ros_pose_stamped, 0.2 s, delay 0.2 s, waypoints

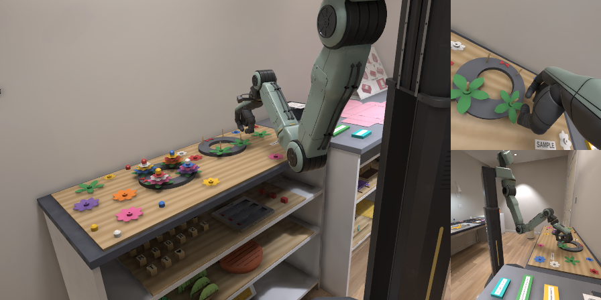R 316 -519 67, 0 0 -100, 47 -88 0, 7, tips 22 38 129, 24 75 131, 8 52 89, -13 49 80. Base. Camera 324 800 514, 6 -93 -37, -100 -4 -6
pose: {position: {x: 0.3156, y: -0.5189, z: 0.0668}, orientation: {x: 0.971, y: 0.241, z: 0.000, w: 0.001}}
gripper: {position: 0.0070}
thumb: {thumb_x: 0.0219, thumb_y: 0.0377, thumb_z: 0.1289}
index: {index_x: 0.0238, index_y: 0.0755, index_z: 0.1310}
middle: {middle_x: 0.0083, middle_y: 0.0522, middle_z: 0.0894}
ring: {ring_x: -0.0134, ring_y: 0.0485, ring_z: 0.0797}
base: {forward: 0.0000, left: 0.0000, turn_left: 0.000}

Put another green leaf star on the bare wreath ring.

pose: {position: {x: 0.2807, y: -0.5489, z: 0.0717}, orientation: {x: 0.970, y: 0.244, z: -0.001, w: 0.000}}
thumb: {thumb_x: 0.0220, thumb_y: 0.0378, thumb_z: 0.1289}
index: {index_x: 0.0231, index_y: 0.0756, index_z: 0.1309}
middle: {middle_x: 0.0083, middle_y: 0.0523, middle_z: 0.0895}
ring: {ring_x: -0.0134, ring_y: 0.0485, ring_z: 0.0798}
base: {forward: 0.0000, left: 0.0000, turn_left: 0.001}
